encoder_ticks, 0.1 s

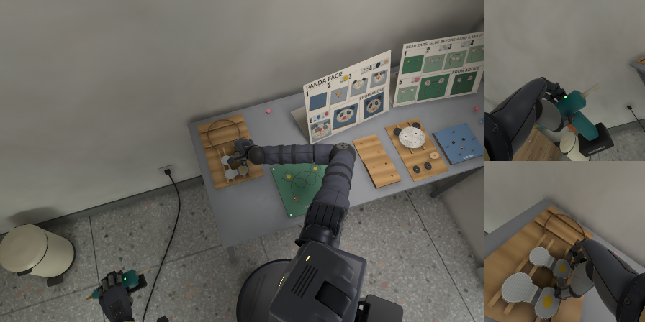R joints -13 64 -7 105 24 -60 82, 449 -503 27, 10 9 -99, 65 -76 0, 27, tips 15 17 110, 16 75 109, 6 43 74, -10 40 66, -21 39 59. L joints 51 55 -45 115 64 -37 11, 579 135 312, 42 -38 -83, -62 55 -56, 35, tips 16 -25 124, 21 -74 125, 5 -75 125, -12 -75 121, -27 -70 109. Torso joints 741. Base. Camera 197 81 1440, 15 -37 -92, -94 -35 -1
1896,2778,1971,3242,2319,1370,2985,27,15,17,110,16,75,109,6,43,74,-10,40,66,-21,39,59,2623,2676,1532,3358,2773,1622,2172,35,16,-25,124,21,-74,125,5,-75,125,-12,-75,121,-27,-70,109,741,0,0,2048

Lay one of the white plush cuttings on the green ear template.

1904,2757,1957,3222,2299,1384,2982,28,16,16,109,16,76,108,6,43,73,-10,41,66,-21,39,59,2624,2677,1533,3360,2773,1621,2173,21,18,-66,105,20,-49,118,4,-65,123,-12,-71,121,-28,-69,109,741,0,0,2048
